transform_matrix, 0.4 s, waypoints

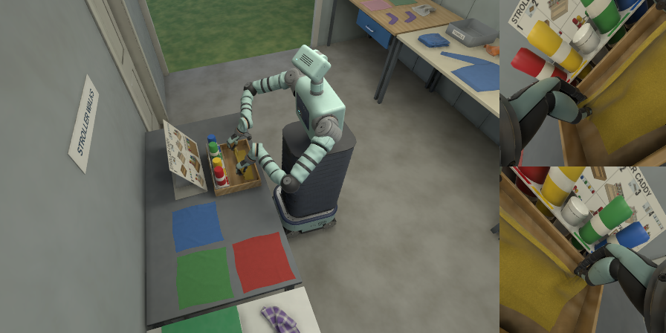R 489 -97 77, 0 0 -100, 100 1 0, 0, tips 12 46 100, 18 45 104, 2 46 107. L 478 96 64, -1 0 -100, -100 -1 1, 0, tips 13 -35 103, 18 -45 105, 3 -46 103. Base. Camera 595 1121 1356, -10 -63 -77, -97 24 -7
right matrix: -0.007 1.000 -0.003 0.489 1.000 0.007 0.000 -0.097 0.000 -0.003 -1.000 0.077; gripper: 0.000; thumb: 0.012 0.046 0.100; index: 0.018 0.045 0.104; middle: 0.002 0.046 0.107
left matrix: 0.014 -1.000 -0.008 0.478 -1.000 -0.014 0.004 0.096 -0.004 0.008 -1.000 0.064; gripper: 0.000; thumb: 0.013 -0.035 0.103; index: 0.018 -0.045 0.105; middle: 0.003 -0.046 0.103
base: 0.000 0.000 0.000

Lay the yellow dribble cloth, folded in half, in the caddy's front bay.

right matrix: -0.007 1.000 0.000 0.511 1.000 0.007 0.001 -0.096 0.001 0.000 -1.000 0.054; thumb: 0.017 0.064 0.088; index: 0.016 0.028 0.095; middle: 0.004 0.030 0.099
left matrix: 0.013 -1.000 -0.006 0.495 -1.000 -0.013 0.002 0.096 -0.002 0.006 -1.000 0.045; thumb: 0.014 -0.045 0.098; index: 0.017 -0.036 0.101; middle: 0.003 -0.044 0.103
